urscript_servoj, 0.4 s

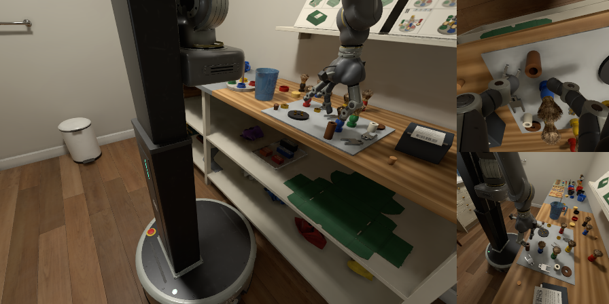R joints 59 30 26 127 -34 23 -95, 434 -252 963, 13 -3 -99, 22 98 0, 39, tips 0 -32 176, 30 125 157, 0 31 178, -30 125 157. Torso joints 864. Base. Camera -251 -608 1226, 47 69 -55, 84 -55 3
servoj([1.0316, 0.5212, 0.4519, 2.2222, -0.5888, 0.4098, -1.6519])
rq_move(189)
set_thumb([0.000, -0.032, 0.176])
set_index([0.030, 0.125, 0.157])
set_middle([0.000, 0.031, 0.178])
set_ring([-0.030, 0.125, 0.157])
set_torso([0.864])
set_base([0.000, 0.000, 0.0000])

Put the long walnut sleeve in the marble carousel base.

servoj([1.0192, 0.5321, 0.4388, 2.2221, -0.5940, 0.3964, -1.6386])
rq_move(190)
set_ring([-0.030, 0.125, 0.156])
set_base([0.000, 0.000, -0.0006])
